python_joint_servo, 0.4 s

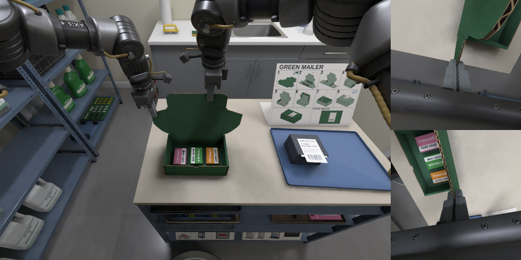R joints 118 -3 -122 69 -69 36 -108, 607 -51 1162, 4 0 -100, 100 -2 4, 2. L joints 111 15 -124 81 -59 26 -114, 612 159 1081, 2 -10 -99, -100 1 -2, 2. Torso joints 828. Base. Head 0 48. Camera 129 0 1522, 67 0 -74, 0 -100 0
right.servo_j([2.064, -0.047, -2.124, 1.199, -1.196, 0.627, -1.889])
right.gripper.move(0.002)
left.servo_j([1.944, 0.267, -2.160, 1.405, -1.034, 0.458, -1.981])
left.gripper.move(0.002)
torso.move(0.828)
base.move(0.000, 0.000, 0.000)
head.move(-0.001, 0.839)

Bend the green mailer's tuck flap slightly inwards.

right.servo_j([2.102, 0.067, -2.031, 1.609, -1.121, 0.188, -1.589])
right.gripper.move(0.000)
left.servo_j([1.942, 0.267, -2.161, 1.403, -1.033, 0.458, -1.983])
left.gripper.move(0.000)
